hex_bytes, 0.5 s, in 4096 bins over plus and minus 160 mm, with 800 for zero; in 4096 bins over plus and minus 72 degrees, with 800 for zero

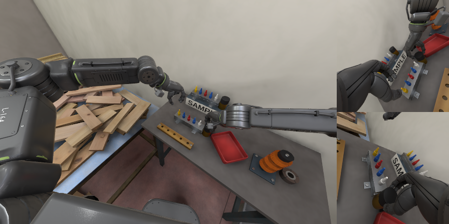R 199 448 322, 0 100 -1, -8 1 100, 36, tips 11 15 104, 20 64 105, 5 63 105, -8 34 48, -18 34 43. L 36 343 386, 7 100 3, -91 8 -41, 27, tips 13 -19 104, 20 -59 105, 6 -59 105, -8 -34 56, -18 -33 50. Base. Camera 516, 0 73 68, 100 0 0

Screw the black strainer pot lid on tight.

808800806801806E11BD28147FF7FD8008008008008008007F480B7F57FD80C802800800800800800800A8E800800800800800800800800800800800800800800800800800800
